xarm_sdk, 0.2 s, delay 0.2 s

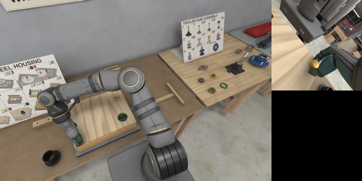R 302 270 899, 0 0 -100, -99 -13 0, 30, tips 13 18 104, 17 61 106, 3 61 106. Base. Camera 9 128 1484, 57 -26 -78, -41 -91 0
arm.set_servo_cartesian([302.3, 270.2, 899.0, -179.9, 0.1, -82.6])
arm.set_gripper_position(320)
arm.move_thumb(12.6, 17.9, 104.3)
arm.move_index(17.3, 60.5, 105.6)
arm.move_middle(3.5, 61.0, 105.6)
base.move(0.0, 0.0, 0.0)

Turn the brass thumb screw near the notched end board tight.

arm.set_servo_cartesian([301.8, 270.0, 900.5, -180.2, -0.2, -40.1])
arm.move_thumb(12.7, 18.0, 104.3)
arm.move_index(17.3, 60.4, 105.7)
arm.move_middle(3.5, 61.4, 105.5)
base.move(0.0, -0.2, 0.0)
